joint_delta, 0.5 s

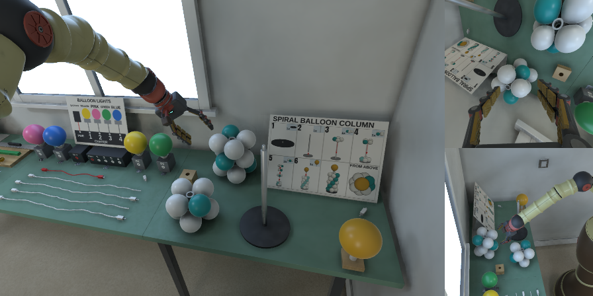R joints -32 28 29 72 -41 41 18, 727 297 290, 46 -21 -86, -56 68 -47, 89. Torso joints 339. Camera 192 -329 822, 57 56 -60, 63 -77 -10

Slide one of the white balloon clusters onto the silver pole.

R475596485423389509415500
